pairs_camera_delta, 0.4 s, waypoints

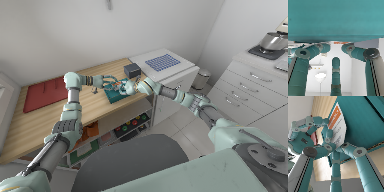R -156 -51 661, -75 0 66, 28 90 32, 0, tips 0 -8 146, 5 3 146, -6 4 146. L -214 -95 699, 75 -1 67, -66 -17 73, 28, tips 0 22 146, 19 -11 147, -19 -11 147. Base. Head -15 48. Camera 1399, 0 -67 -75

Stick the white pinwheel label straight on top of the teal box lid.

R: position x=+0 y=+1 z=+1 rotation rx=-0.1 ry=+0.1 rz=-0.1 thumb thumb_x=+0 thumb_y=+9 thumb_z=-5 index index_x=-10 index_y=-7 index_z=-7 middle middle_x=+12 middle_y=-7 middle_z=-7 | L: position x=+0 y=+4 z=+4 rotation rx=+0.0 ry=-0.1 rz=+0.1 grip=-1 thumb thumb_x=+0 thumb_y=+0 thumb_z=+0 index index_x=+0 index_y=+0 index_z=+0 middle middle_x=+0 middle_y=+0 middle_z=+0 | base forward=+0 left=+0 turn_left=+0.0 | head pan=+0.2 tilt=+0.0
